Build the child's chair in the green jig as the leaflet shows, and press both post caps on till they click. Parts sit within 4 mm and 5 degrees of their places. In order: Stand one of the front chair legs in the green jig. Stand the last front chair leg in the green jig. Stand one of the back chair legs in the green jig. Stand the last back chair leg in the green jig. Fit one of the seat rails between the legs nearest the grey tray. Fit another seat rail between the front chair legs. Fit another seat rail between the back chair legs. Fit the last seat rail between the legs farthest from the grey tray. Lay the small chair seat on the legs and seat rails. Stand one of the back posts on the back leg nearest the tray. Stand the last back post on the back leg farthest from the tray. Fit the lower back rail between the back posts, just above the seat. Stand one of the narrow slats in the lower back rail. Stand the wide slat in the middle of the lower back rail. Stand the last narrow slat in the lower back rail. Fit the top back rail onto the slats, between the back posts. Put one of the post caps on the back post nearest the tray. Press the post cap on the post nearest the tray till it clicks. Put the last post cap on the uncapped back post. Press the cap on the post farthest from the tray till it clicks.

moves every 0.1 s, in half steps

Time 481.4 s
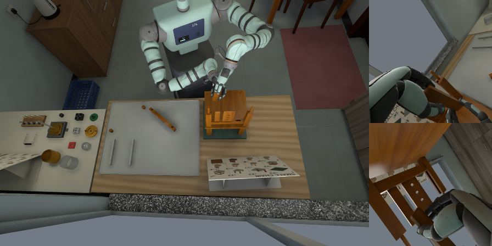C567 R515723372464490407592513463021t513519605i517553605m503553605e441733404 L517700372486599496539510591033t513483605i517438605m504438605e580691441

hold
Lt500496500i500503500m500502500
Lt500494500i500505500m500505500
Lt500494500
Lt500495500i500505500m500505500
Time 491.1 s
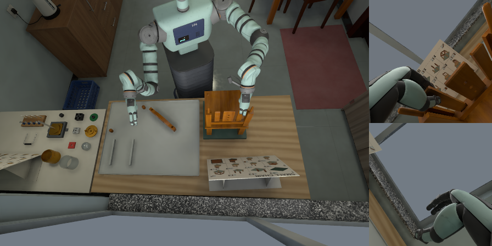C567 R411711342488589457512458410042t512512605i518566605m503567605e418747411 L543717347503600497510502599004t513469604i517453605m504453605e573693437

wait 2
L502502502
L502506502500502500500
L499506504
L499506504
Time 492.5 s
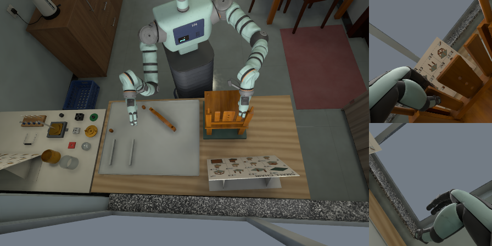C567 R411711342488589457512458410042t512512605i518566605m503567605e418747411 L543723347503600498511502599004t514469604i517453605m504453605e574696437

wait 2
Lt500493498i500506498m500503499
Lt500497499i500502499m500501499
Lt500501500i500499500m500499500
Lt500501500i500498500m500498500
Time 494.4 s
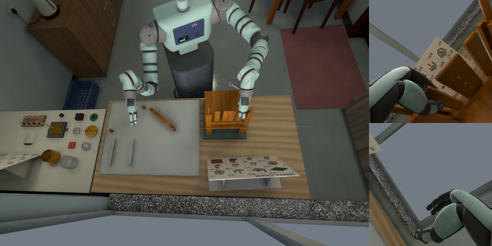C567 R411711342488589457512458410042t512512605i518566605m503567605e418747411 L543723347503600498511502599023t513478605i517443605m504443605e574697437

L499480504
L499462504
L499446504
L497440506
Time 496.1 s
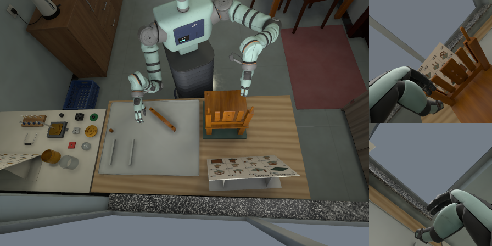C567 R415731354506592461481462409040t512512605i518565605m503566605e420762428 L546706372500600495508505600023t513478605i517443605m504443605e592689451

R513588556507524461500e460550604 L524484612499494506500
R515590556507526461500e457542609 L532488611497494506500
R515590556507526463500e457532611 L538490610497492504500
R515590556505526462500e459522614 L547490605497488504500
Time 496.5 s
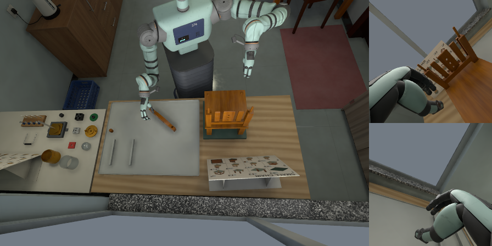C567 R419751366524589462454476415040t512512605i518565605m503566605e411772453 L553703396497600491502509600023t513478605i517443605m504443605e605687472

R515588556505526462500e459510612 L557492600496486501500
R513586554507524463500e456498603 L568496594492484499500
R510580548504522466500e460490590 L576498585490480497500
R507570537503516474500e479490570 L585500572491476495500
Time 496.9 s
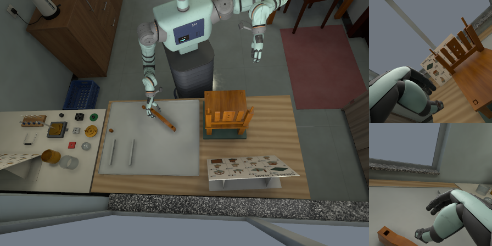C567 R422770377540581458434494425040t512512605i518565605m503566605e402772476 L568703416499599483489517598023t513478605i517443605m504443605e611680503

R505558525504510484500e486492549 L593504557489474490500
R501544510503504492500e486492526 L600508535487474488500
R498530502 L603510514488474486500e462452561
R498514500 L604512492490474485500
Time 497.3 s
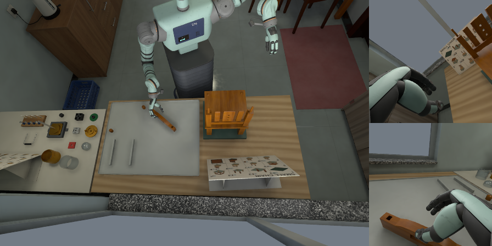C567 R423780381544579457430500428040t512512605i518565605m503566605e399771484 L587704424509597475474526593023t513478605i517443605m504443605e601665527

L600516473490474483500
L593518456490478483500
L582516446492482485500
L563514448494484487500
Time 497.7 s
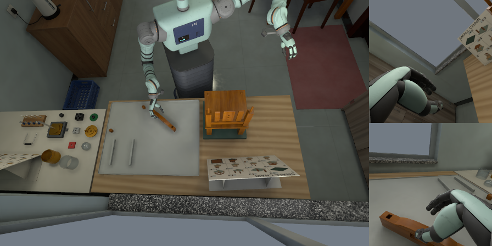C567 R423781381544579458431500428040t512512605i518565605m503566605e399771484 L612709415526592471462537585023t513478605i517443605m504443605e606672520

L548510456496488487500
L532506468495492489500
R498498502 L521502479497494494500
L509498491
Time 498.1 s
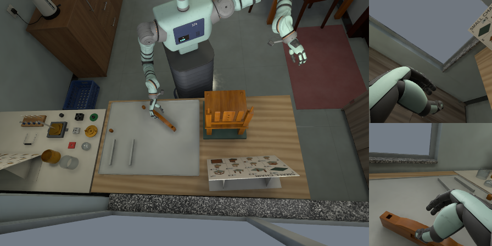C567 R423781381544579458431500428040t512512605i518565605m503566605e399771484 L621711408533590471458541581023t513478605i517443605m504443605e610680513

L500498498
hold
hold
hold
hold
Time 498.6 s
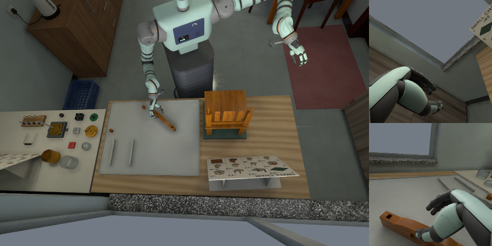C567 R423781381544579458431500428040t512512605i518565605m503566605e399771484 L621711407534590471458542581023t513478605i517443605m504443605e610680512

R496498499 L496494499
L494494499
R496498499
hold
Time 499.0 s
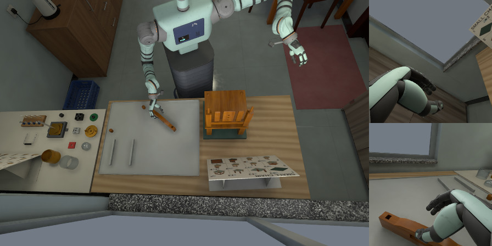C567 R423782380544579458431500428040t512512605i518565605m503566605e399771484 L621711407534590471458542581023t513478605i517443605m504443605e610681512

hold
R500508502
R500520502
R498530502
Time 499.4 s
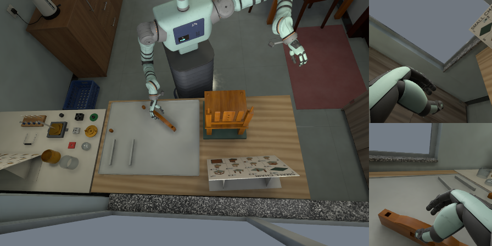C567 R423785380544579458431500428040t512512605i518565605m503566605e399770485 L621711407534590471458542581023t513478605i517443605m504443605e610681512

R498534502
R498530502
R498526502
R498520502
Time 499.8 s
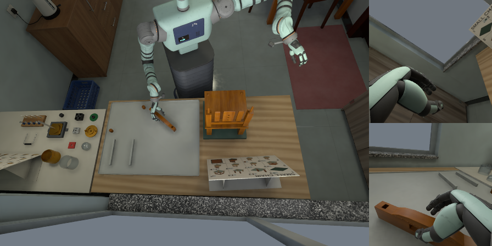C567 R423792380544579458431500428040t512512605i518565605m503566605e400770486 L621711407534590471458542581023t513478605i517443605m504443605e610681512

R500512502
hold
R498500502
hold
hold
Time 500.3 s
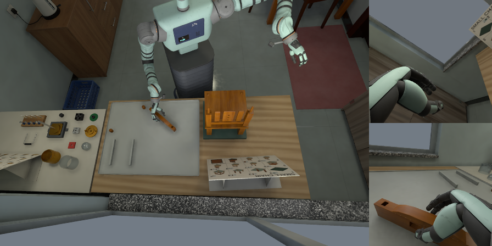C567 R423794380544579458431500428040t512513605i518565605m503566605e400770487 L621711407534590471458542581023t513478605i517443605m504443605e610681512

Rt500503500i500497500m500497500
Rt500505500i500495500m500495500
Rt500506500i500495500m500495500
Rt500505500i500495500m500495500
Rt500505500i500495500m500495500
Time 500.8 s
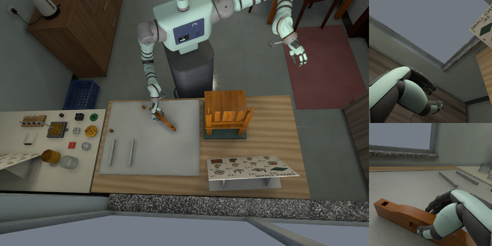C567 R423794380544579458431500428028t512518605i518559605m503560605e400770487 L621711407534590471458542581023t513478605i517443605m504443605e610681512

Rt500505500i500495500m500495500
Rt500506500i500495500m500495500
Rt500506500i500495500m500495500
Rt500505500i500494500m500495500
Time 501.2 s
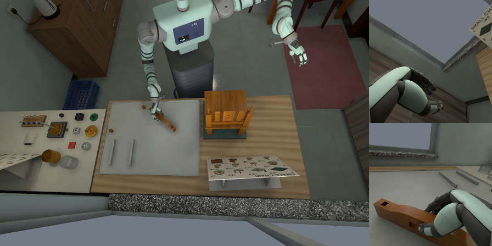C567 R423793380544579458431500428019t512523605i518554606m503555606e400770487 L621711407534590471458542581023t513478605i517443605m504443605e610681512

Rt500504499i500498499m500499499
Rt501509497i499495498m500498498
Rt501514495i499493497m500497498
hold
Ri500492498m500496499
hold
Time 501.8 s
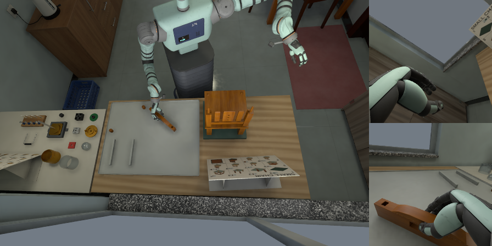C567 R423794380544579458431500428017t512524604i517554605m503555605e400770487 L621711407534590471458542581023t513478605i517443605m504443605e610681512

Rt501512497
hold
R498494502
R498480502
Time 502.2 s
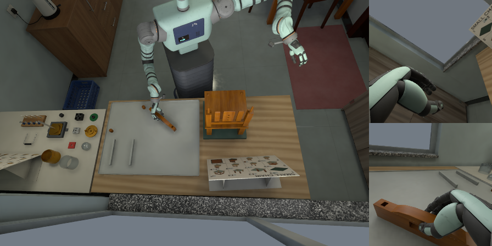C567 R423793380544579458431500428017t512524604i518554605m503555605e400770487 L621711407534590471458542581023t513478605i517443605m504443605e610681512

R500460500e493502491
R504436497e497504477
R511414489500498500500e507510461
R527404475498494500500e521514432
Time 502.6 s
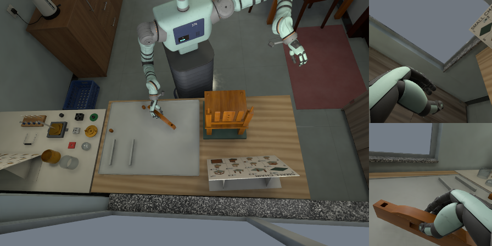C567 R424780379544579458431500428017t512524604i518554605m503555605e400771482 L621711407534590471458542581023t513478605i517443605m504443605e610681512

R541404463500492500500e536514408
R550406456500492500500e538506392
R553406453500492500500e528494383
R553408452500492500500e538486380
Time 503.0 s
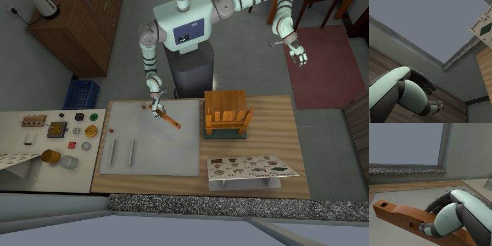C567 R435760369547579461435500424017t512524604i518554605m503555605e407772459 L621711407534590471458542581023t513478605i517443605m504443605e610681512

R554408455500490500500e551478386
R556408457498490500500e547468387
R558410459498490500500e548458393
R560410459500490498500e553450402
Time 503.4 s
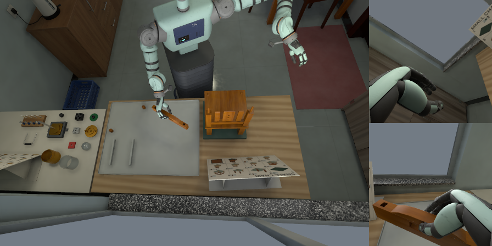C567 R448741359550579464441500419017t512524604i518554605m503555605e418766434 L621711407534590471458542581023t513478605i517443605m504443605e610681512

R562410460500488498500e547440407
R564412462498488500500e547436417
R565414464498488500500e556434429
R569414469498486500500e551428436
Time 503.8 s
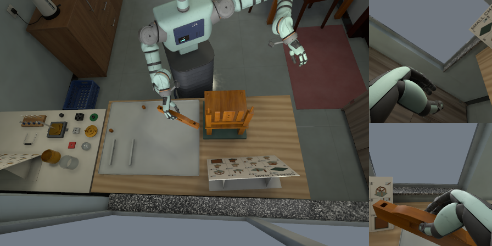C567 R463722350553579469449500414017t512524604i518554605m503555605e431751415 L621711407534590471458542581023t513478605i517443605m504443605e610681512

R572416471498486500500e530422439
R572418471498486498500e525418445
R574418473498484498500e534418454
R578422478498484498500e537418463
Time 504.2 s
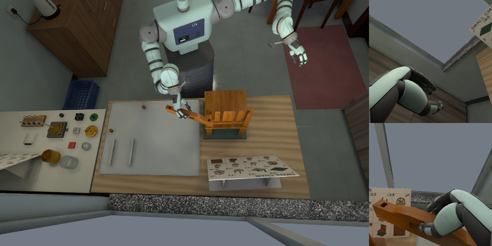C567 R481704343556579475459500409017t512524604i518554605m503555605e439733403 L621711407534590471458542581023t513478605i517443605m504443605e610681512

R581426480498482498500
R585428485498482498500
R588432489498482498500
R593440498498478498500
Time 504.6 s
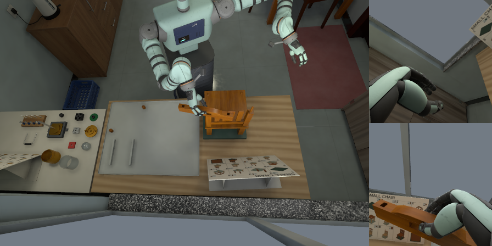C567 R501689340559579483472501404017t512524604i518554605m503555605e448715398 L621711407534590471458542581023t513478605i517443605m504443605e610680512

R596452509498476498500
R596472523498478498500e522444499
R589492532498478498500e508462499
R563516530498482498500e500492500
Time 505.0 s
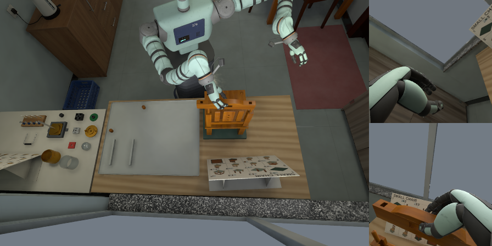C567 R523682344561579494489500401017t512524604i518554605m503555605e454702398 L621711407534590471458542581023t513478605i517443605m504443605e610680512

R539534525498488498500e498518502
R518538515
R503530506
R496516503500498498500
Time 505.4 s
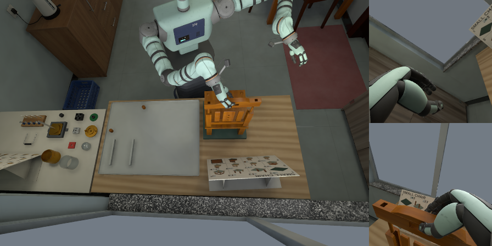C567 R529690347561579496494500400017t512524604i518554605m503555605e454706399 L621711407534590471458542581023t513478605i517443605m504443605e610680512

hold
R496496501
hold
hold
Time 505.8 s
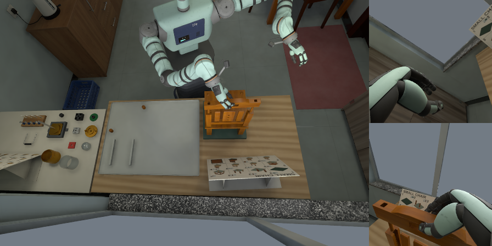C567 R528691347562579497495500400017t512524604i518554605m503555605e453707399 L621711407534590471458542581023t513478605i517443605m504443605e610680512

R496500503500502500500
R496502503500504500500t503512497i499491497m501495498
R496502503500506500500
R496502503
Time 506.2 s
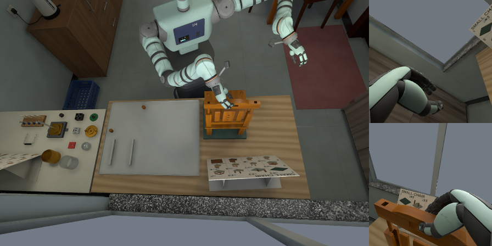C567 R528692348561579495492500400017t513524605i517554605m504554605e454708399 L621711407534590471458542581023t513478605i517443605m504443605e610680512

R498504502500502500500
R498506502
R496506501
R496506501
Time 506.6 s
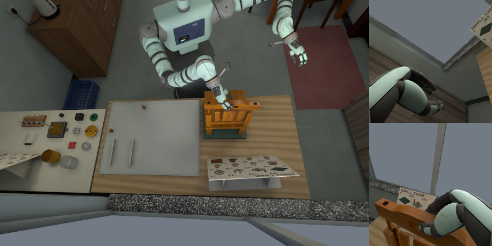C567 R528694347561579495491500400017t513524605i517554605m504554605e453709399 L621711407534590471458542581023t513478605i517443605m504443605e610680512

R496506503
R496508503t500513497
hold
R498496500
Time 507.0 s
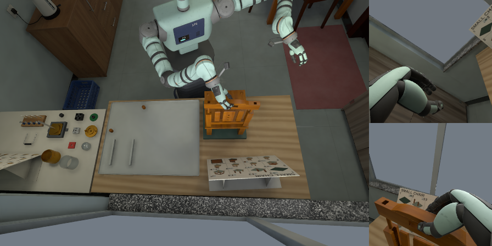C567 R528694348562579494491499400017t514524605i517553605m504554605e453710399 L621711407534590471458542581023t513478605i517443605m504443605e610680512

hold
R496498499
hold
hold
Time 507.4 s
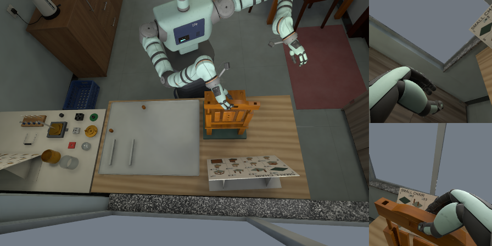C567 R528694348562579495492500400017t514524605i517553605m504554605e453710399 L621711407534590471458542581023t513478605i517443605m504443605e610680512

Rt499513496i500492498m500497499
hold
R498496500
R498490502
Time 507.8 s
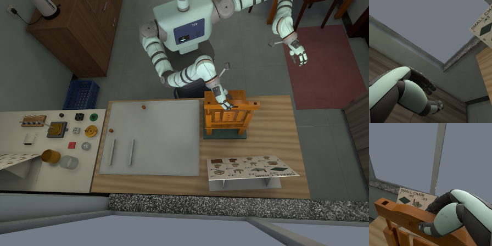C567 R528694347561579495491500400017t513524605i518554605m504554605e453710399 L621711407534590471458542581023t513478605i517443605m504443605e610680512

R496486501
hold
hold
hold
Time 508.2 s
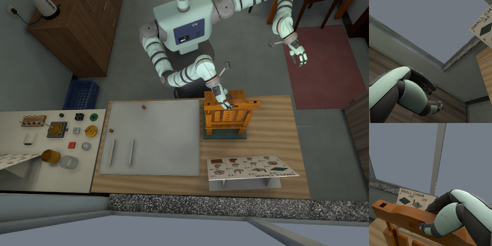C567 R528693347561579495491500400017t512524605i518554605m504555605e454709399 L621711407534590471458542581023t513478605i517443605m504443605e610680512

hold
hold
R496496503
hold
hold
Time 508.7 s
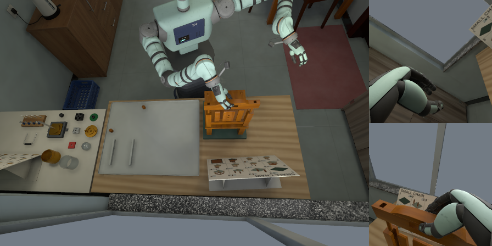C567 R528693348561579495491500400017t512524605i518554605m504555605e454709399 L621711407534590471458542581023t513478605i517443605m504443605e610680512

hold
R497496504502500500500
R497496504504502501500e496488497
R496496501506502499500e493486495
R496496501506502499500e493488495
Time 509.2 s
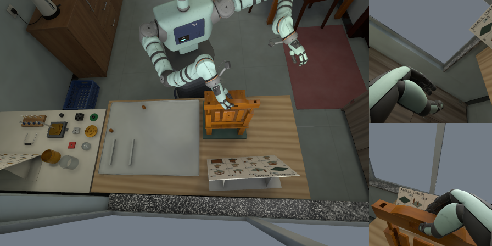C567 R528693348561579496490503401017t512524605i518554605m504555605e453707398 L621711407534590471458542581023t513478605i517443605m504443605e610680512

R496500503e496494497
R496502501e498500500
R498504502
R496506503
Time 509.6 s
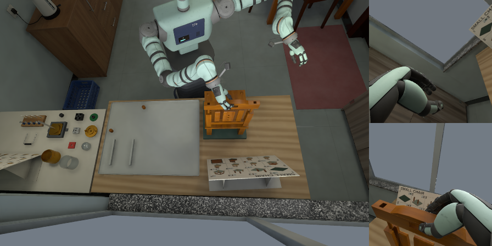C567 R528694348561579497490504401017t512524605i518554605m504555605e452707398 L621711407534590471458542581023t513478605i517443605m504443605e610680512

R496504503
R496504501
R496502501
hold
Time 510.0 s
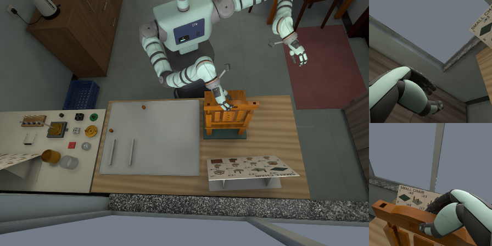C567 R528696348561579497490504401017t512524605i518554605m504555605e452708398 L621711407534590471458542581023t513478605i517443605m504443605e610680512

hold
R497506504
R498516502
R496520501t502512496m499495498
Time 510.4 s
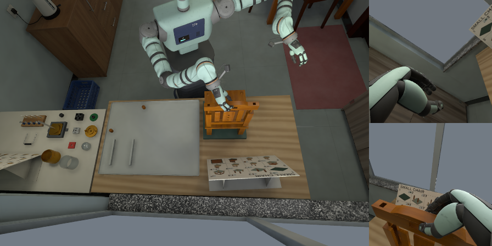C567 R528697348561579497490504401017t512524605i518554605m504555605e451710398 L621711407534590471458542581023t513478605i517443605m504443605e610680512

R496520503
R496520501
R496520501
R497518504
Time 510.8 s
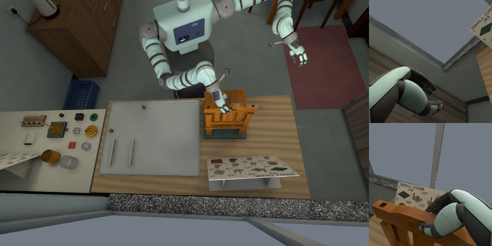C567 R528703348561579497490504401017t512524604i518554605m503555605e450714399 L621711407534590471458542581023t513478605i517443605m504443605e610680512

R497516504
R496514501
R496508501500502500500
R496502501
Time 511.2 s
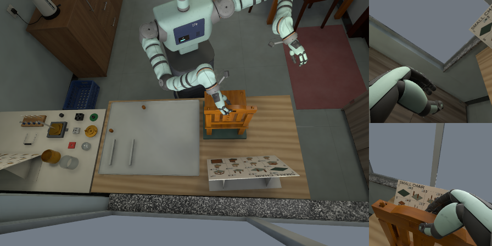C567 R528707348561579497489504401017t512524604i518553605m503555605e449716399 L621711407534590471458542581023t513478605i517443605m504443605e610680512

hold
hold
R498500502t501506499i500496499m500498500
Rt499500500i499500500m500499500
Rt500499500i500501500m500501500
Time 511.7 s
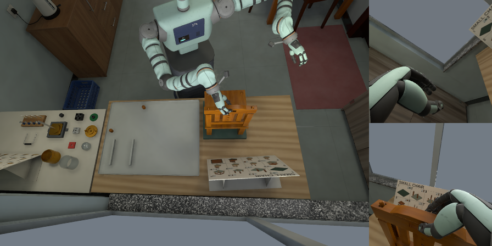C567 R528707348561579496489504401019t512523605i517554606m503555605e449717399 L621711407534590471458542581023t513478605i517443605m504443605e610680512

Rt500499500i500502500m500502500
R498498502t500498500i500502500m500503500
Rt500497500i500503500m500503500
Rt500492500i500509500m500507500
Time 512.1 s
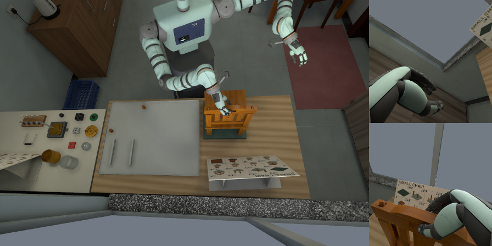C567 R528707348561579497489504401024t512520604i517557606m503558605e449717399 L621711407534590471458542581023t513478605i517443605m504443605e610680512

Rt500494500
Rm501505500
hold
hold
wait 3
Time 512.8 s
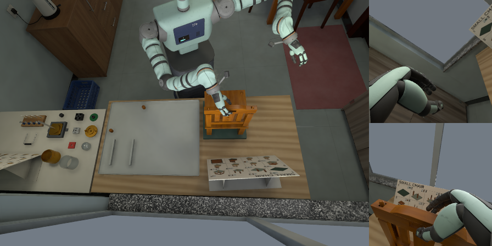C567 R528707348561579497489504401036t512515604i518564606m504564605e449717399 L621711407534590471458542581023t513478605i517443605m504443605e610680512

R492490503
R486480502
R477472503
R471464504
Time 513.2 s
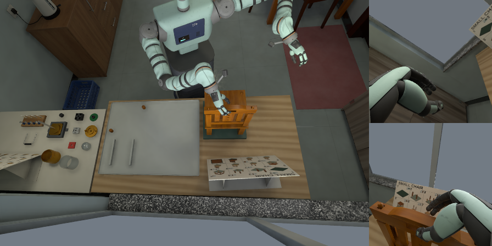C567 R526704348561579496489504401036t512515604i518564606m504564605e448716399 L621711407534590471458542581023t513478605i517443605m504443605e610680512

R471464504
R477472503
R486482502
hold
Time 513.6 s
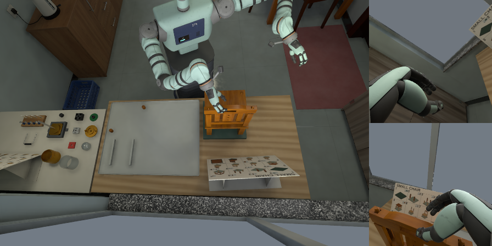C567 R521698348562579497489504401036t512515604i518564606m504564605e447714398 L621711407534590471458542581023t513478605i517443605m504443605e610680512

R496496501
hold
hold
R479498503502502500500t501496500i500503500m500503500
R461496505502506502500
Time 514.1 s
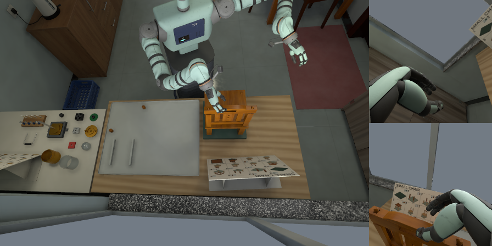C567 R520698348561579497488505401037t512515605i518565606m504565605e446714398 L621711407534590471458542581023t513478605i517443605m504443605e610680512

R438496508503510504500
R416496509505514507500
R400496511507518507500e455512492
R392498512509520509500e441506490
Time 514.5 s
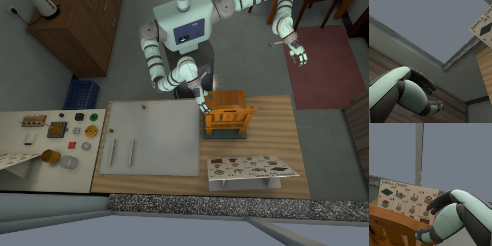C567 R503698350558581493478507403043t513511604i518567606m504567605e438718396 L621711407534590471458542581023t513478605i517443605m504443605e610680512

R388504511509520511500e411488486
R388508511509520511500e379466488
R387512513509520509500e361450496
R387518513511520510500e362442510
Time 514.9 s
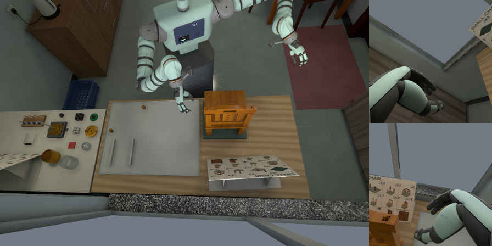C567 R479700352550586488462510408043t513511604i518567606m504567605e413712395 L621711407534590471458542581023t513478605i517443605m504443605e610680512

R388524511511520510500e372444525
R390524512509520509500e384450537
R392528512509520509500e399464543
R392532512511518510500e417482546
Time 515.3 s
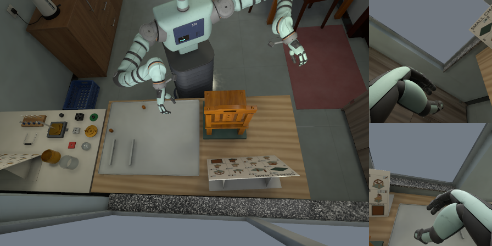C567 R454707354543589486448512416043t513511604i518567606m504567605e387702402 L621711407534590471458542581023t513478605i517443605m504443605e610680512

R394534510511518510500e429494547
R396536510509520509500e435498550
R398538511507520509500e443500551
R398540511507518511500e444498555
